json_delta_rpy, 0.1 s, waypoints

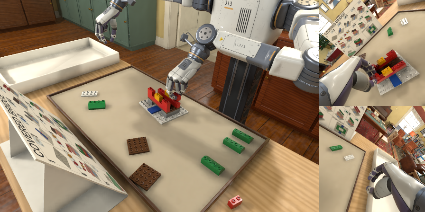R 520 -393 181, -1 -1 -100, 98 -22 0, 17, tips 15 30 124, 24 63 125, 7 63 125, -10 40 66, -21 39 60. L 515 33 92, 0 0 -100, -99 16 0, 11, tips 15 -34 124, 24 -60 125, 6 -60 125, -10 -43 56, -22 -42 51. Base. Camera 1029 460 519, -57 -57 -59, -72 69 3

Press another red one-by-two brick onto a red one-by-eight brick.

{"right": {"position": {"x": -0.7, "y": 0.2, "z": 0.4}, "rotation": {"roll": 0.0, "pitch": -0.3, "yaw": 0.6}, "grip": 0.19, "thumb": {"thumb_x": -0.1, "thumb_y": 0.0, "thumb_z": 0.0}, "index": {"index_x": 0.0, "index_y": -0.1, "index_z": 0.0}, "middle": {"middle_x": 0.0, "middle_y": -0.1, "middle_z": 0.0}, "ring": {"ring_x": -0.1, "ring_y": 0.2, "ring_z": -0.8}, "little": {"little_x": -0.5, "little_y": 0.8, "little_z": -0.5}}, "left": {"position": {"x": -0.4, "y": 0.6, "z": 0.5}, "rotation": {"roll": 0.0, "pitch": 0.1, "yaw": -0.2}, "grip": 0.00, "thumb": {"thumb_x": 2.2, "thumb_y": -15.1, "thumb_z": -5.6}, "index": {"index_x": -1.1, "index_y": 6.7, "index_z": -2.1}, "middle": {"middle_x": -0.1, "middle_y": 7.2, "middle_z": -3.1}, "ring": {"ring_x": -0.1, "ring_y": -0.2, "ring_z": -0.4}, "little": {"little_x": 1.0, "little_y": 1.4, "little_z": 0.6}}, "base": {"forward": 0.0, "left": 0.1, "turn_left": 0.0}}
